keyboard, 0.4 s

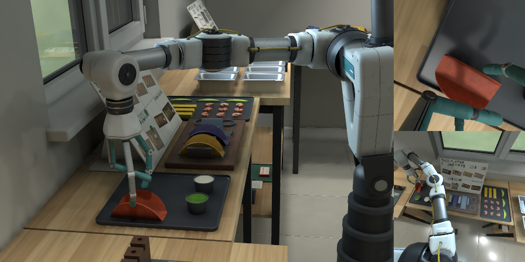R -184 550 1048, 0 100 1, 98 1 -22, 86, tips 0 53 154, 40 23 200, -42 24 200. Camera 614, -2 36 93, 100 4 0

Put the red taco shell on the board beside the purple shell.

> f4 x1
